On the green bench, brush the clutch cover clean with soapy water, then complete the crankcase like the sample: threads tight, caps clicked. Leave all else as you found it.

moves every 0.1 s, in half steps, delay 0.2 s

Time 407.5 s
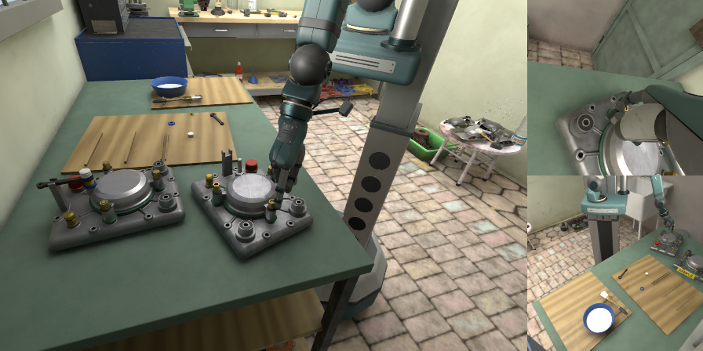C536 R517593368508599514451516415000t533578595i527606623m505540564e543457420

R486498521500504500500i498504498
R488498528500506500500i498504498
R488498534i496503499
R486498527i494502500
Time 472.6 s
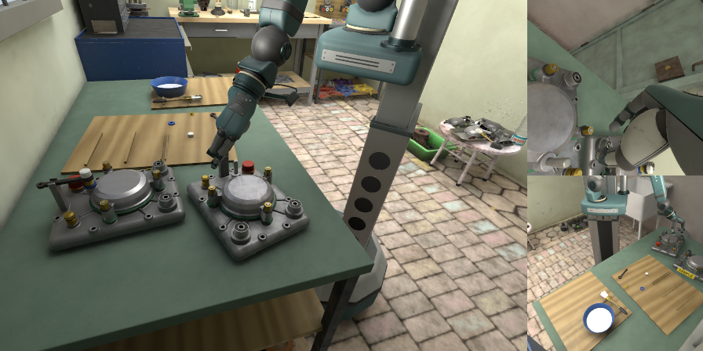C536 R482580369457590505479496402016t515524625i515567625m506544574e534454429

R495504483507472534500t500504499i500495499m500500499
R498502493504486518500t500502500i500501500m500500501
R499500497t500504499i500496499m501500500
Rt500498500i500502500m500500501
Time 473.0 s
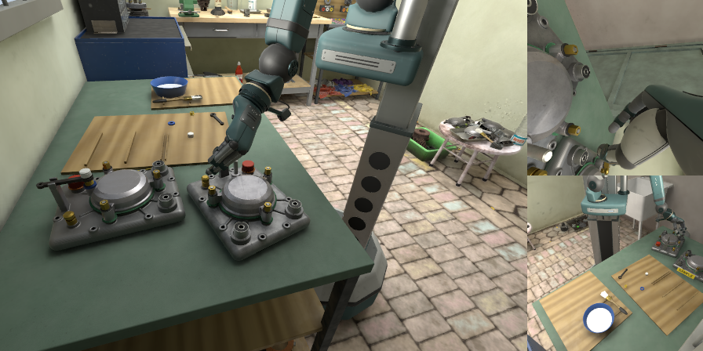C536 R479580364433574496506500400010t515528624i515563625m506544573e534459425

Rt500504499i500496499m500500499
Rt501509498i502491498m500500497
R502510501t501513497i502487497
R502522501m500500497
R500534500t499492502i498510502m499500502
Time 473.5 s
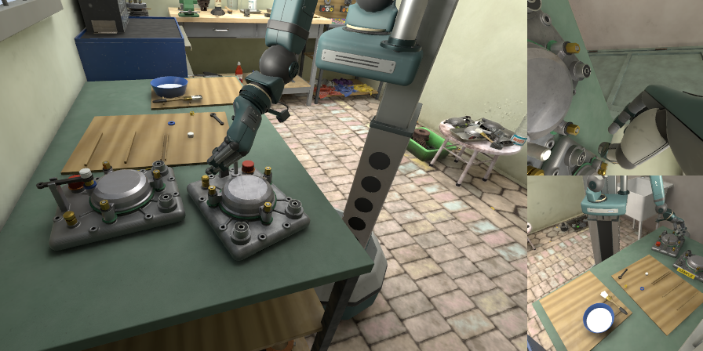C536 R479580364432573496506500400004t516532623i516560624m507544573e534459424

R500540500i498513503
R499544502m500500502
R502542501m500500502
R500536500m500500501
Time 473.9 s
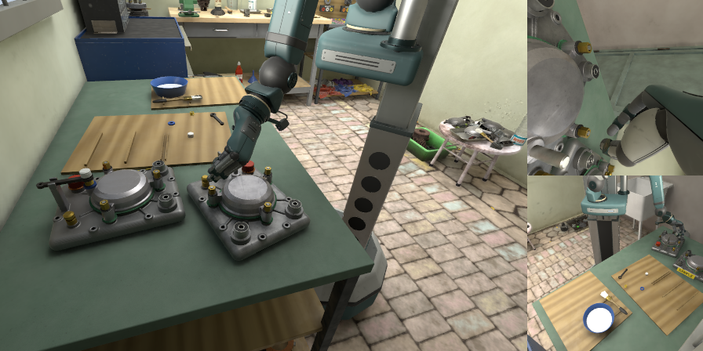C536 R479586364432573496506500400004t515533623i516561624m506544573e532464422

R502530501499502497500
R502518501
R500504500500500500500
hold
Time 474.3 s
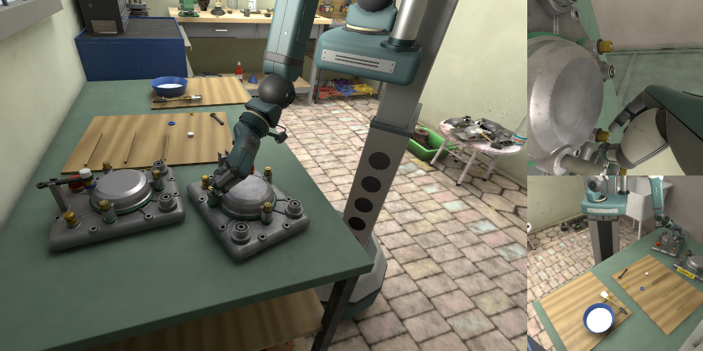C536 R479594365432574496506500400010t515529624i515565625m506544574e530470419

hold
R502500501t500504500i500496500
hold
Rt500504500i500496500
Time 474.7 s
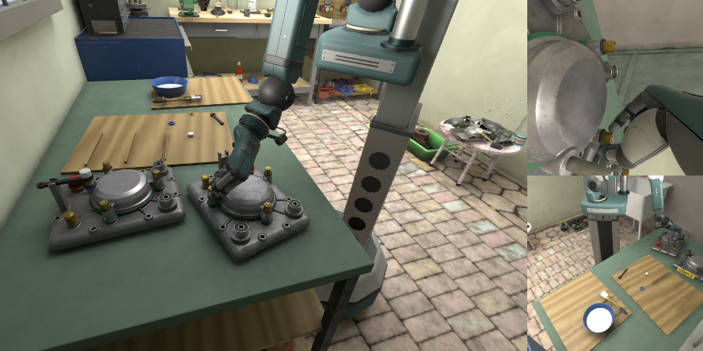C536 R479595365432574496506500400010t515529624i515565625m506544574e530471419

Rt500503500i500496500
Rt500503500i501496500
Rt500499500i501495500
Rt501512496i502487495m500500499
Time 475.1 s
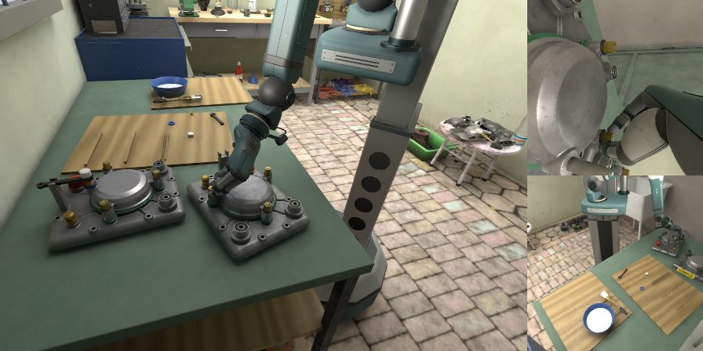C536 R480595365432574496506500400004t515533624i516560625m506544574e530471419

Rt503527489i505475488m500500497
R499500502501502498500t505537481i507466479
R497498501500506489500m500500497
R498496499500514481500t505536481i507467480m500500497
R496496499500522470500m500500497
